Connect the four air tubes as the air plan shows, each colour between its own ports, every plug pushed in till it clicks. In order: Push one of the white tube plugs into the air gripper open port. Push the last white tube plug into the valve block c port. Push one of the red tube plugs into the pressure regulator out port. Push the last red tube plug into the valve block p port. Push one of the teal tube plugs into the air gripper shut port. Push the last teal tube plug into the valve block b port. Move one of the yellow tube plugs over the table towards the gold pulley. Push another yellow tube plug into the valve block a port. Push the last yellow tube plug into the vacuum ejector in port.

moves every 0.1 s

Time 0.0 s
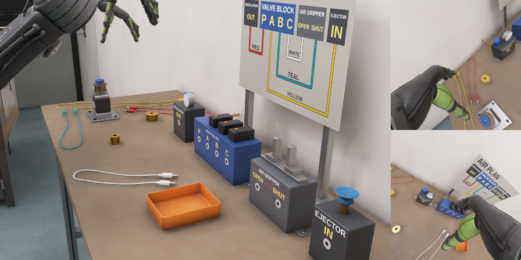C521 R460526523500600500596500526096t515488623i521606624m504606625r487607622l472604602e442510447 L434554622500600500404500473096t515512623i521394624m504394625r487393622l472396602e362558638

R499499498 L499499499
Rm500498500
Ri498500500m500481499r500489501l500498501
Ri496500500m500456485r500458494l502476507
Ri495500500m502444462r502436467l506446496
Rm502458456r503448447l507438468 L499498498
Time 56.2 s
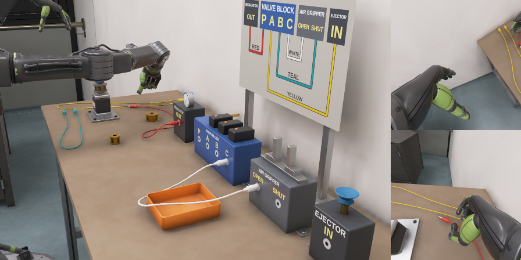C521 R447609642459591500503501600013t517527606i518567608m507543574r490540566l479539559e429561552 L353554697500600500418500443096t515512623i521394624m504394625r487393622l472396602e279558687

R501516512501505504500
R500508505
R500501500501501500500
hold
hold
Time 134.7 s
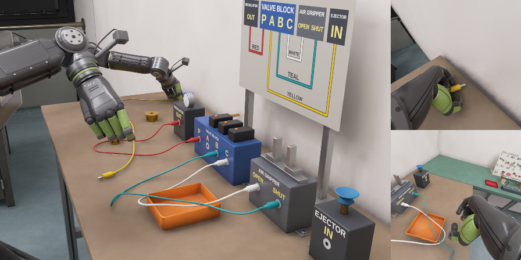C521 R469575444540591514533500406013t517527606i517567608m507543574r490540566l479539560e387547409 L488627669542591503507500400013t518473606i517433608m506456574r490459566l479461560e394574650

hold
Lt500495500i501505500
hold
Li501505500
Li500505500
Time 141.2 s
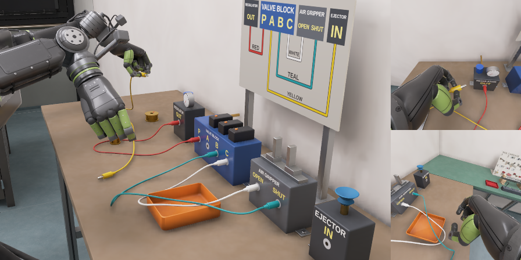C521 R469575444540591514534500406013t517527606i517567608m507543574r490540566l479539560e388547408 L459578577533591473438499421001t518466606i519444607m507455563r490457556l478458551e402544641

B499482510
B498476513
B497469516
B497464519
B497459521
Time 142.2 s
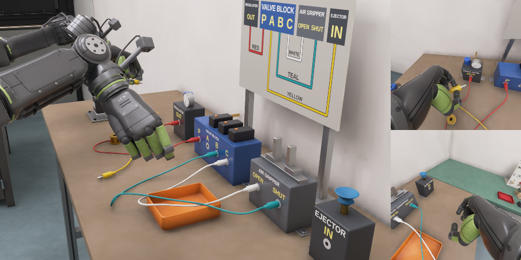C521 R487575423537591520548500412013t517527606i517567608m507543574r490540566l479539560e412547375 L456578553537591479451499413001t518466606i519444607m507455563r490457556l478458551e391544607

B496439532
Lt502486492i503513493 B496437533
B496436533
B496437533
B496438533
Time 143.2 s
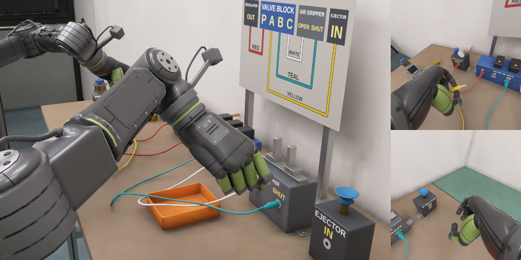C521 R523575395531591529568500427013t517527606i517567608m507543574r490540566l479539560e460547332 L461578513541591489475500403001t518466606i518444608m507455563r490457556l478458551e383544552

B497454524
B497459522
B497463519
B497469517
B498475513
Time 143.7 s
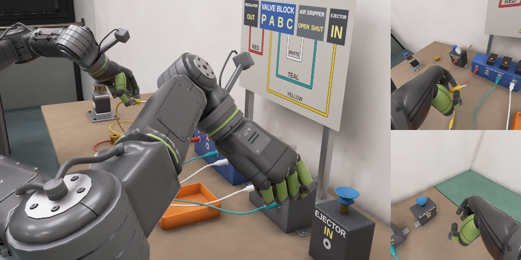C521 R534576389529591531573500432013t517527606i517567608m507543574r490540566l479539560e478547320 L463578503541591492482500402001t518466606i518444608m507455563r490457556l478458551e383544534

B499481510
B499487507
B499493504
hold
hold
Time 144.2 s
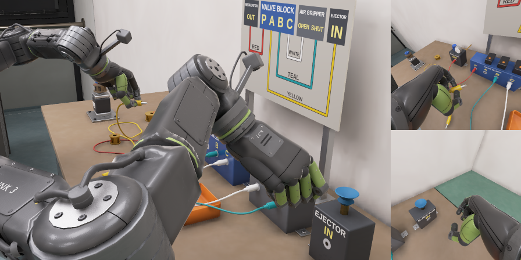C521 R538575387528591532575500434013t517527606i517567608m507543574r490540566l479539560e484547317 L464578500542591493484499401001t518466606i518444608m507455563r490457556l478458551e384544528

hold
hold
hold
L504504501500496500500
L509510503499491501500
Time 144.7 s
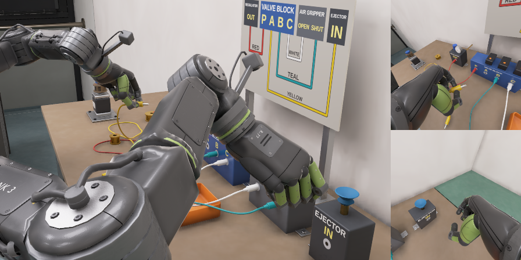C521 R538576387528591532575500434013t517527606i517567608m507543574r490540566l479539560e483547317 L465579500542591494486499401001t518466606i518444608m507455563r490457556l478458551e385544528

R498498501 L516517504499486502500e526502489
L523521505499480502500e534495482
L528519506500476502500e540492475
L530516506501474502500e542493470
L526520505501478501500e537502472
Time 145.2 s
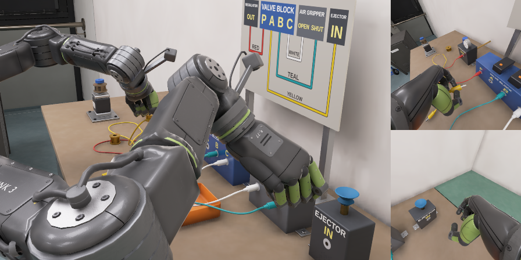C521 R538575387528591532575500433013t517527606i517567608m507543574r490540566l479539560e483547317 L480590503537593510528499404001t518466606i519444608m507455563r490457556l478458551e404542517

L520528504501483500500
L511537504501489500500
L506541503501493500500
L507539504501496500500
L510532504500497500500
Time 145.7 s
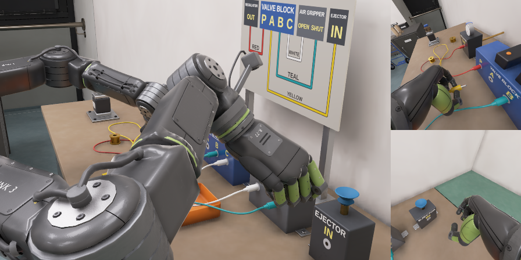C521 R537575387528591532575500434013t517527606i517567608m507543574r490540566l479539560e484547317 L487611506533593517544501410001t518466606i519444608m507455563r490457556l478458551e415553509

L513518505e510509489
L514505506
L508499505
L501499502
L499498500
hold
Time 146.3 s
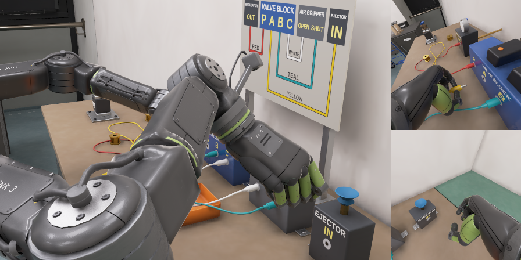C521 R537575387528591532575500434013t517527606i517567608m507543574r490540566l479539560e483546317 L492614508533593517544500410001t518466606i519444608m507455563r490457556l478458551e418556505

L500498500
L505499503501501499500
L511500507501502498500
L514500509500502498500
L515499509
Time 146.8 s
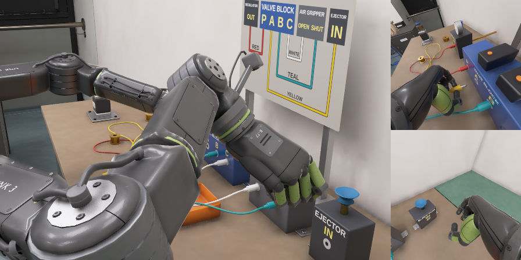C521 R538575387528591532575500434013t517527606i517567608m507543574r490540566l479539560e483546317 L498615511535592517542500409001t518466606i519444608m507455563r490457556l478458551e420557503

L514499507500501499500
L512499506
L510499504
L507498504
L506498504
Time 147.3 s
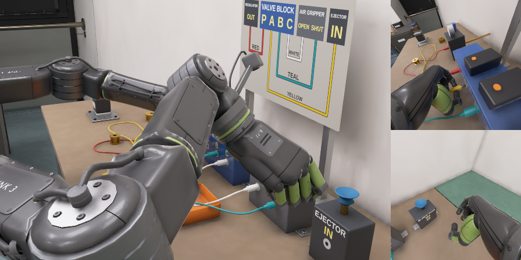C521 R538575387528591532575500434013t517527606i517567608m507543574r490540566l479539560e483546317 L504615514536592516542500409001t518466606i518443608m507455563r490457556l478458551e423558498

L506498503
hold
L501499501
hold
hold
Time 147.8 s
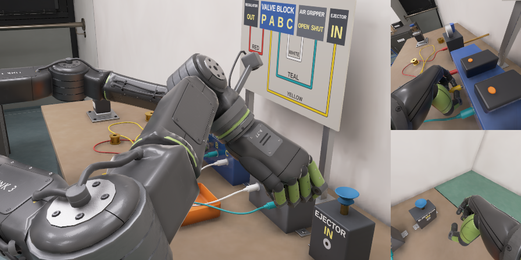C521 R537575387528591532575500434013t517527606i517567608m507543574r490540566l479539560e484546317 L505615514536592516542500409001t518466606i518443608m507455563r490457556l478458551e424559496

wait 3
L500498500t502480488i504518487
L504498502t502478487i504520486
L507497503t503478486i505521485e506505490
L509497503e505506489
L509497503t504478486e506505489
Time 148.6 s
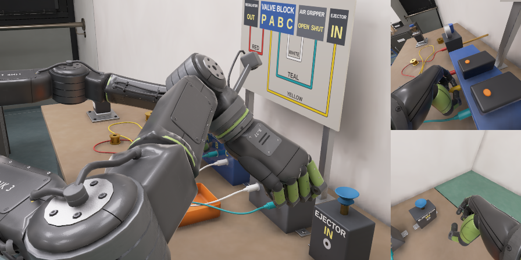C521 R537575387528591532575500434013t517527606i517567608m507543574r490540566l479539560e484546317 L507615515536592517542500409001t517465606i518443608m507455563r490457556l478458551e426560494

L507496503e504503492
hold
hold
hold
R497502505502503501500 L501498501
